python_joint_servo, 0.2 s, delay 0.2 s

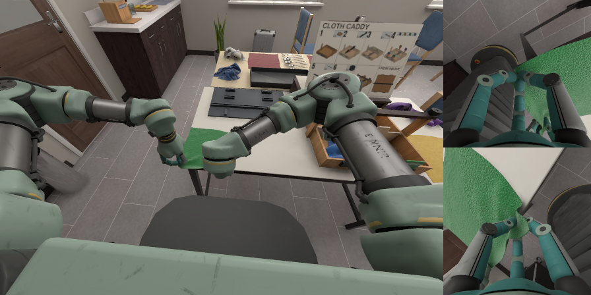R joints 93 3 -111 123 -150 102 96, 393 30 21, 39 -1 -92, -92 4 -39, 0, tips 0 -8 148, 6 5 148, -6 5 148. L joints 95 46 -111 123 -122 88 53, 406 209 22, 0 0 -100, 100 2 0, 1, tips 0 10 144, 5 -6 142, -8 1 142. Torso joints 353. Base. Head 5 52. Camera 101 8 530, 61 5 -79, 9 -100 0
right.servo_j([1.616, 0.059, -1.931, 2.152, -2.626, 1.775, 1.679])
right.gripper.move(0.000)
right.move_thumb(0.000, -0.008, 0.148)
right.move_index(0.006, 0.005, 0.148)
right.move_middle(-0.006, 0.005, 0.148)
left.servo_j([1.664, 0.803, -1.937, 2.150, -2.136, 1.532, 0.927])
left.gripper.move(0.001)
left.move_thumb(0.000, 0.010, 0.144)
left.move_index(0.005, -0.006, 0.142)
left.move_middle(-0.008, 0.001, 0.142)
torso.move(0.353)
base.move(0.000, 0.000, 0.000)
head.move(0.086, 0.908)

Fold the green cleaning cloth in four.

right.servo_j([1.602, 0.080, -1.875, 2.088, -2.499, 1.729, 1.576])
right.gripper.move(0.032)
right.move_thumb(0.000, 0.018, 0.131)
right.move_index(-0.023, -0.013, 0.124)
right.move_middle(0.024, -0.013, 0.123)
left.servo_j([1.669, 0.828, -1.944, 2.196, -2.148, 1.534, 0.924])
left.gripper.move(0.004)
left.move_thumb(0.000, -0.005, 0.135)
left.move_index(-0.011, 0.007, 0.129)
left.move_middle(0.012, 0.007, 0.130)
